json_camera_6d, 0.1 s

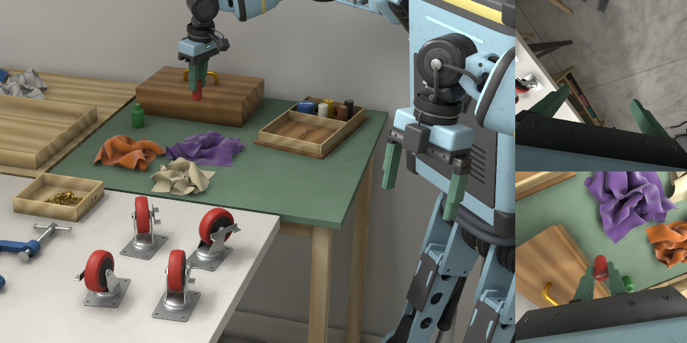R -152 -221 2164, -10 87 48, -55 35 -76, 23. L 239 36 1274, -12 92 36, 62 36 -70, 110. Base. Camera 1748, 1 -90 -44
{"right": {"position": [-0.152, -0.221, 2.164], "rotation": [0.830, 0.335, -0.446, -0.549, 0.353, -0.758], "gripper": 0.023}, "left": {"position": [0.239, 0.036, 1.274], "rotation": [0.772, -0.139, 0.621, 0.624, 0.356, -0.696], "gripper": 0.110}, "base": [0.000, 0.000, 0.000]}

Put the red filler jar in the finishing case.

{"right": {"position": [-0.102, -0.220, 2.164], "rotation": [0.780, 0.356, -0.515, -0.620, 0.325, -0.714], "gripper": 0.015}, "left": {"position": [0.239, 0.036, 1.274], "rotation": [0.771, -0.138, 0.621, 0.624, 0.355, -0.696], "gripper": 0.110}, "base": [0.000, 0.000, 0.000]}
